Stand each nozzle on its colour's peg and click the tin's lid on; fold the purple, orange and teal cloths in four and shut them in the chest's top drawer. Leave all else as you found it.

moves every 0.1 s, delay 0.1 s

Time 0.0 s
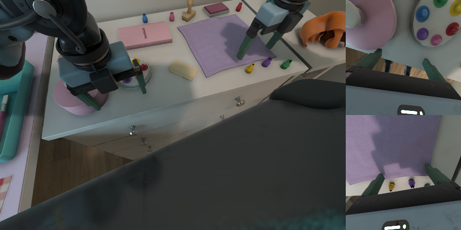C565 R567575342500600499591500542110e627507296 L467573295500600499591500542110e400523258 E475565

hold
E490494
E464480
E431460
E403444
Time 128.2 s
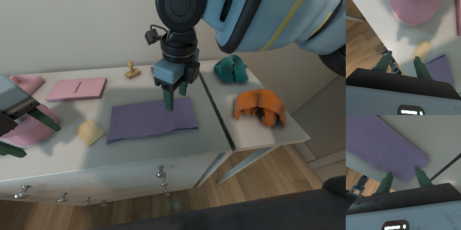C552 R502567317500600500558500582060e577521306 L426564281496600507561497579060e364528236 E492552

R490499514500516500500 L468498492501517502500
R491498514500516500500 L468497492501517502500e489506464
R491498514500516500500 L468497492501517502500
R491498514500516500500 L468497493501517502500
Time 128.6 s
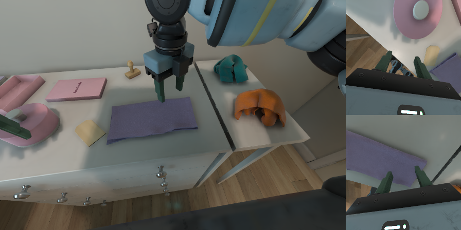C552 R498567323500600500576500565060e572521306 L412563278495599510579497561060e360531221 E492552

R490499514500516500500e486496500 L468498493501517502500
R490498514500516500500e487494499 L468498492501517502500
R491498514500516500500 L468498492501517502500
R491498514500516500500 L468497492501517503500
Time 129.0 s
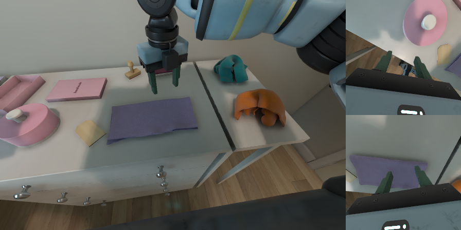C552 R493566329501600500589500545060e566519306 L398562274496599514592498539060e358535207 E492552

R492499513500515500500 L472498493501515502500
R493499511501513500500 L476499494501513502500
R495500508501509500500 L482499496501510501500
R496500505500506501500 L488498497501507501500
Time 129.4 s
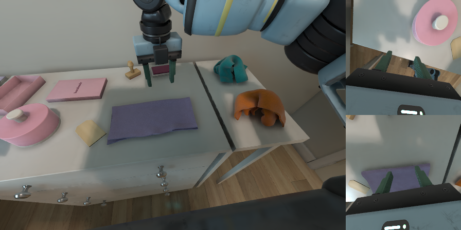C552 R490566334501600500597499525060e561519306 L387562272497599516598500519060e358538198 E492552

R498500503 L494499498
R500500501500501500500 L498500499500501501500
hold
hold
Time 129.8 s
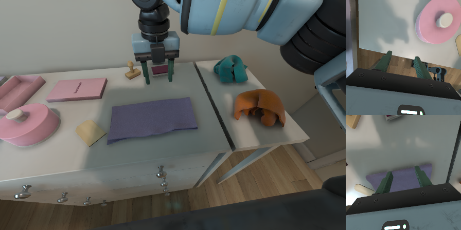C552 R489566335500600500598500521060e561519306 L385561271497598517599501514060e358538197 E492552

B499500500
B493495500
R500499500 L500500500 B481487500
L502498499500500500500 B468479500
